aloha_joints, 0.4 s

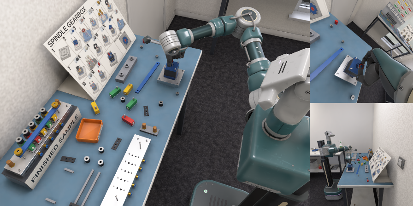R joints 125 64 -121 110 -104 110 -52, 467 -372 113, 0 2 -100, 0 -100 -2, 8, tips 18 31 106, 18 63 108, 6 45 65, -10 42 58, -22 41 52. Torso joints 601. Base. Camera 256 467 915, 20 -58 -79, -94 -33 0
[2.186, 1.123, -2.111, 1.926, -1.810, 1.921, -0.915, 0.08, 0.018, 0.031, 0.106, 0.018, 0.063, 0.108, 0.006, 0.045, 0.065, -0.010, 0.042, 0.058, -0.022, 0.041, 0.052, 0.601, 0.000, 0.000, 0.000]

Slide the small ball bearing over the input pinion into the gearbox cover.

[2.183, 1.153, -2.120, 1.931, -1.840, 1.914, -0.935, 0.00, 0.017, 0.034, 0.105, 0.019, 0.060, 0.106, 0.006, 0.045, 0.065, -0.011, 0.042, 0.057, -0.021, 0.040, 0.053, 0.601, 0.000, 0.000, 0.000]
